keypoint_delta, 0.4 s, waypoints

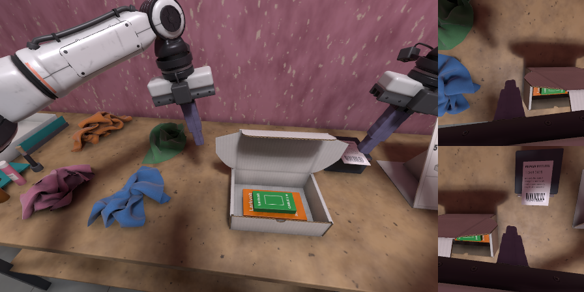R 360 293 341, -17 99 1, 95 17 -25, 0. L -51 291 372, 17 98 -1, 98 -17 9, 0. Base. Head -6 40. Camera 472, 0 65 76, 100 0 0

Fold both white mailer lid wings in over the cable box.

R472500507499501501499501501 L529500502504500501495501500 B500500500 E499500
